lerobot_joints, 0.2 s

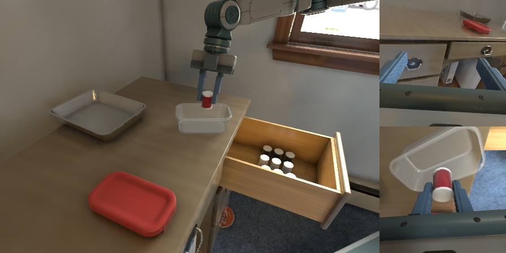R joints -8 76 103 86 -69 -40, 483 -527 867, 24 25 -94, -76 65 -2, 30. L joints 36 12 46 97 -78 89, 744 184 803, 34 -94 -7, -93 -35 11, 110. Torso joints 701. Camera 721 -43 1155, -29 -76 -58, -94 35 2
{"right_j1.pos": -7.9, "right_j2.pos": 75.9, "right_j3.pos": 103.0, "right_j4.pos": 86.2, "right_j5.pos": -68.5, "right_j6.pos": -39.9, "right_grip.pos": 28, "left_j1.pos": 36.0, "left_j2.pos": 12.0, "left_j3.pos": 45.6, "left_j4.pos": 97.2, "left_j5.pos": -78.1, "left_j6.pos": 89.1, "left_grip.pos": 100, "t1.pos": 700.7}

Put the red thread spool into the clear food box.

{"right_j1.pos": -3.6, "right_j2.pos": 68.3, "right_j3.pos": 98.5, "right_j4.pos": 83.1, "right_j5.pos": -74.8, "right_j6.pos": -47.9, "right_grip.pos": 0, "left_j1.pos": 36.0, "left_j2.pos": 12.0, "left_j3.pos": 45.6, "left_j4.pos": 97.2, "left_j5.pos": -78.1, "left_j6.pos": 89.1, "left_grip.pos": 100, "t1.pos": 700.7}
